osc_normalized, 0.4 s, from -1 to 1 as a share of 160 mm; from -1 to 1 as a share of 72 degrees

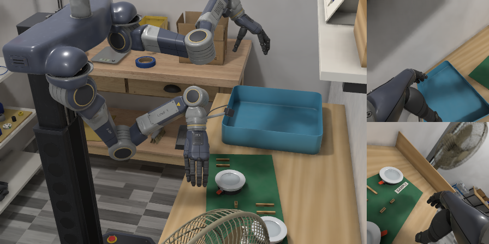R 432 -129 981, -1 1 -100, 24 -97 -1, 80, tips 15 -1 125, 21 94 125, 4 94 125, -13 95 122, -27 94 107. L 512 400 1181, 0 0 -100, -100 0 0, 96, tips 15 12 123, 21 -106 124, 4 -106 125, -13 -107 122, -28 -104 102. Base. Camera 650 -1193 1839, -21 82 -52, 97 23 -2

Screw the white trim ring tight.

done
